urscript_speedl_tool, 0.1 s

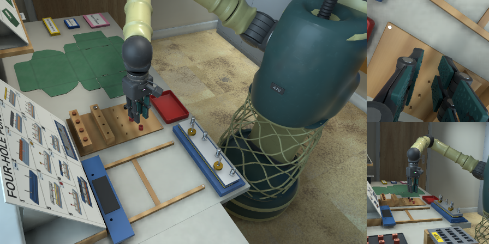R -82 646 676, 0 100 0, -71 0 -71, 24. Base. Camera 756, 8 70 71, 99 -11 0

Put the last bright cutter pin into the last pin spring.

speedl(in_tool([-0.210, 0.092, 0.007, 0.00, 0.00, 0.00]), a=5)
rq_move(201)
set_base([0.000, 0.000, 0.00])
